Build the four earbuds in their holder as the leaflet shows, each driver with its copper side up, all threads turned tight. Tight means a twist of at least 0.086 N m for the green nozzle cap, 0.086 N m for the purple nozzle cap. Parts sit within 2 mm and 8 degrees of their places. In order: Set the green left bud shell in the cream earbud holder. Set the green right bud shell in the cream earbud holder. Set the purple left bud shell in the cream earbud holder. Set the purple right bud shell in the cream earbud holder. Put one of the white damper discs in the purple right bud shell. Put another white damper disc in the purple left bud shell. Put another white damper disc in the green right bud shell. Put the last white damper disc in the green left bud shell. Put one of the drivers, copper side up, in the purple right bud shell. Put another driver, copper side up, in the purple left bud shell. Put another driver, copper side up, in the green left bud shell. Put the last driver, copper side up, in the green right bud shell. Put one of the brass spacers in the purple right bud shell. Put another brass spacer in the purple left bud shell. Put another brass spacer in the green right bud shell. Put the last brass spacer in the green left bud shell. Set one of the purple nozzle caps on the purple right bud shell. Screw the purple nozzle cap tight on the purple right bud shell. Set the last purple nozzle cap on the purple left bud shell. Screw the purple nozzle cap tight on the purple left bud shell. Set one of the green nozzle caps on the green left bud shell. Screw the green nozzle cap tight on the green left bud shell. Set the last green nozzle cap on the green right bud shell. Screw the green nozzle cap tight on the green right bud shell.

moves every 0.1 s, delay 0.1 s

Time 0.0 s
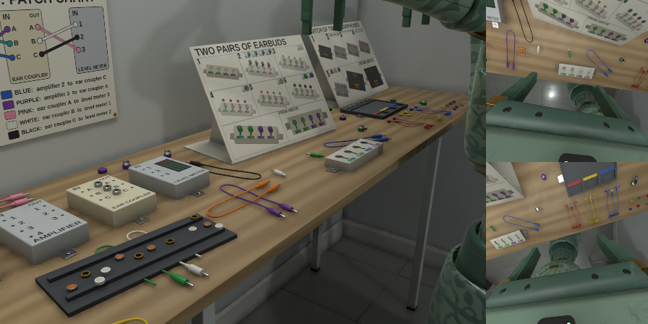C521 R621527596500600501569499572110e684475630 L545524525500600501570500572110e539491455

hold
R501500499
R500500498499500500500
R500501495496501501500
R500502492493503501500e503503502 L501499499
R499502489491504501500e503503502
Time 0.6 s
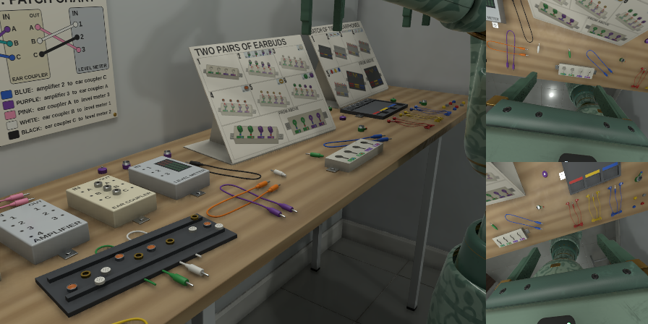C521 R621528594499600497570503571110e685476631 L545524525500600501570500572110e539491455

R499502485489504502500e505505503
R498502482486506502500e506507504
R497500480483508502500e507509505
R496497477480510502500e507510505
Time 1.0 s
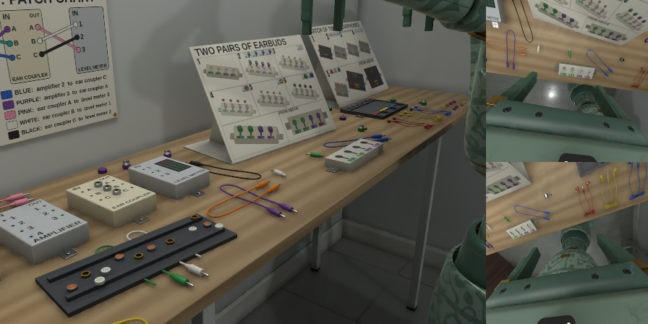C521 R620529587496598479576517563110e686478632 L545524525500600501570500572110e539491455

R494494475477512502500e508511505
R492490474475514501500e511512506
R490485475472517500500e511514506
R487479477469520499500e513515506
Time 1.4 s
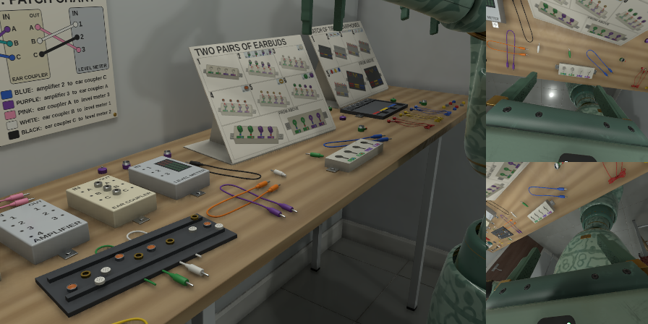C521 R616525575484582444586539533110e691484635 L545524525500600501570500572110e539491455

R483473481467523498500e514516506
R480469487464526496500e515517505
R476465497462528494500e517518505
R473464509460530492500e518518505
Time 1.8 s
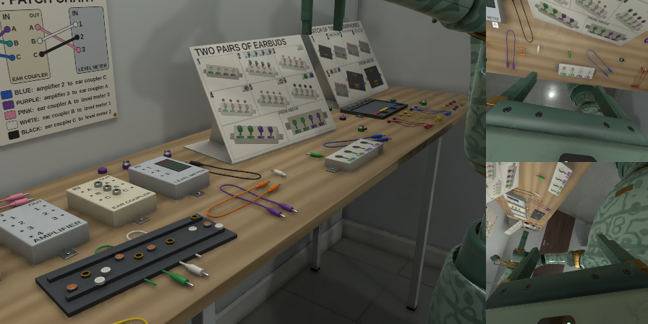C521 R608514570464552422591539485110e695489636 L545524525500600501570500572110e539491455

R470465522458532490500e517517503
R469470535456534487500e520519503
R470478549455536484500e519518501
R473489562454536482500e520516500
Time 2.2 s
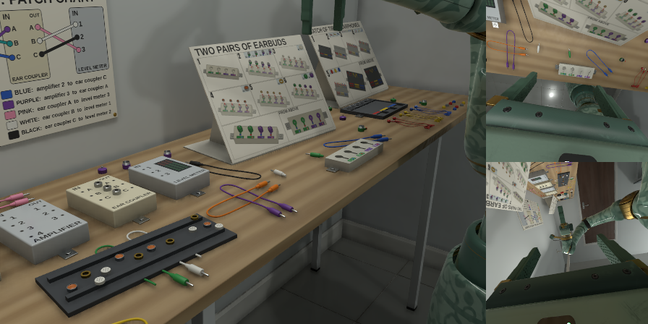C521 R595501581431511429571496430110e703496638 L545524525500600501570500572110e539491455

R478503572454537480500
R486520579453537478500
R496535581453538477500
R509550578453538476500e521514496
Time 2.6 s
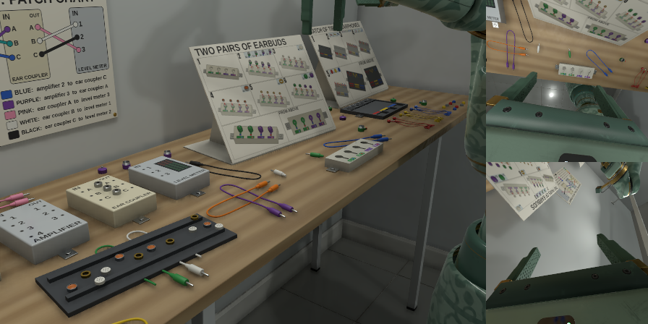C521 R587505613404502473518429432110e712502637 L545524525500600501570500572110e539491455

R522560571453538475500e522514495
R536564562452538475500e524512494
R549561551451539477500
R557552539452541480500
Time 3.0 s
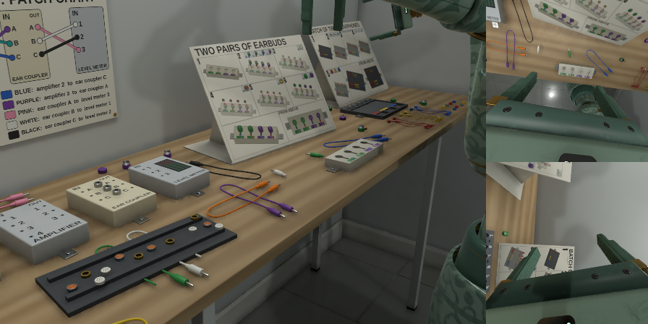C521 R600531642408534518466406503110e722507635 L545524525500600501570500572110e539491455

R562540527456541483500
R563532516460540486500
R562527507463538488500
R561523500467537488500
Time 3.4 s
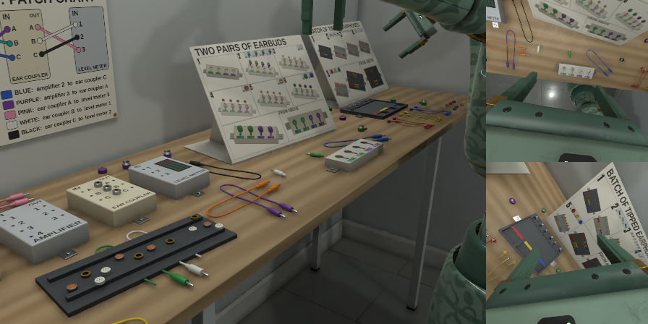C521 R627548652435569532474441576110e733508630 L545524525500600501570500572110e539491455

R559518494471535488500
R556514489475533488500
R553511485478530488500
R550508483480527488500e515498488
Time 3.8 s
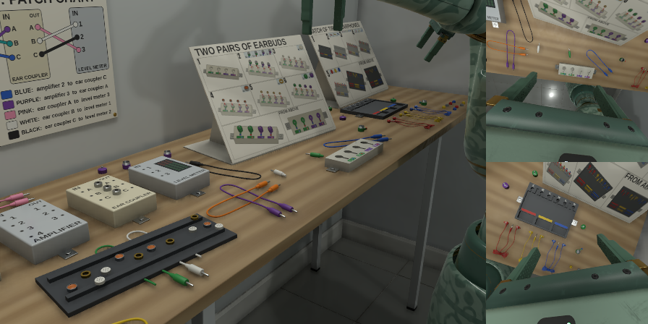C521 R652555649463590525515479597110e743509624 L545524525500600501570500572110e539491455

R546505483483525489500e514498489
R541502483486522489500e512499491
R536501484488520490500e510501492
R531499486490517491500e509500492
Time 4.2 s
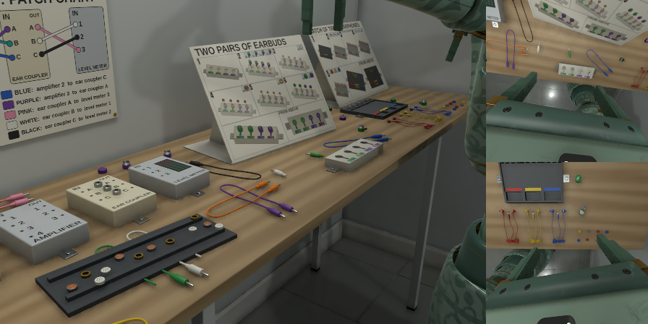C521 R671557641484598512547497588110e750509618 L545524525500600501570500572110e539491455

R528498487492514492500e508499492 Le501499500
R524498488494512493500
R519499491495510494500
R514498493496507495500
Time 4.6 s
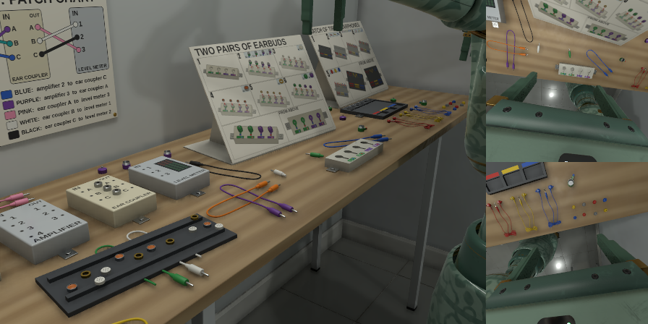C521 R682556635495600503564501577110e754509614 L545524525500600501570500572110e539490455

R510498495498505496500
R506499497499503498500
hold
hold
